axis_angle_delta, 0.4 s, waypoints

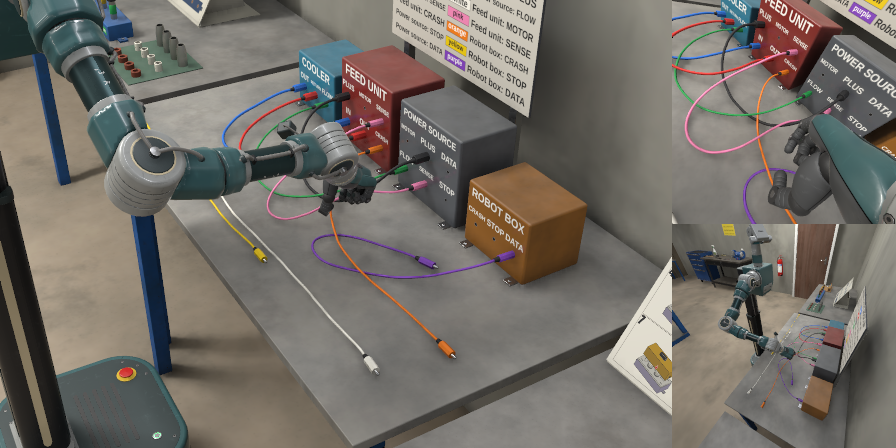R 467 -328 74, -12 21 -97, 89 46 -1, 14, tips 17 26 107, 17 67 108, 6 44 74, -10 40 66, -21 39 60. Base. Camera -196 -1547 989, 39 72 -57, 88 -48 0

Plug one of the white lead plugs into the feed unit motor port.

position: -6.5 15.5 0.1; rotation: 0.32 0.24 -0.92 15.4; thumb: 0.0 -0.1 0.0; index: 0.0 0.0 0.0; middle: 0.0 0.0 -0.1; little: 0.0 0.0 -0.1
base: 0.0 0.0 0.0
